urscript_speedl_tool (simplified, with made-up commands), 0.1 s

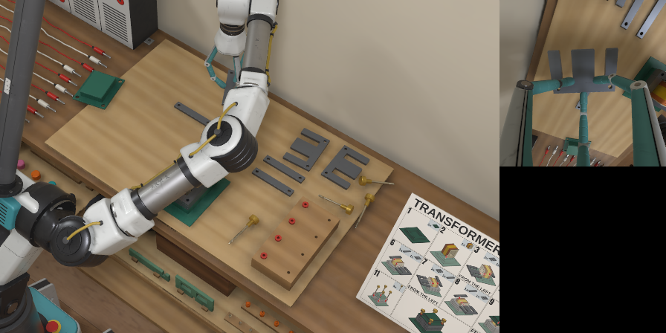R 35 1395 1289, 1 100 1, -63 1 -77, 31, tips 0 -24 198, 24 14 198, -11 8 196. Base. Camera 2343, 5 80 59, 100 -6 0

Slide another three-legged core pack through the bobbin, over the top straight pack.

speedl(in_tool([0.061, 0.121, -0.001, -0.01, 0.03, -1.17]), a=5)
rq_move(157)
set_thumb([0.000, 0.000, 0.000])
set_index([0.000, 0.000, 0.000])
set_middle([0.000, 0.000, 0.000])
set_base([0.000, 0.000, 0.00])
